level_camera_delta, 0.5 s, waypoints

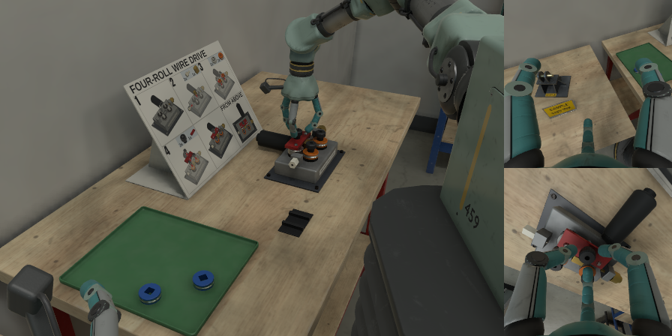R 121 519 1070, -1 100 -1, 39 1 92, 38, tips 0 -27 147, 23 13 146, -24 13 146. L -175 319 209, -67 47 58, 46 -35 82, 142, tips 0 82 147, 71 -41 147, -71 -41 147. Base. Camera 624, 0 51 86, 100 0 0

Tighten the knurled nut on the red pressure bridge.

R500504499500350501499t500500500i500500500m500500500 L500500500500500500500 B500500500
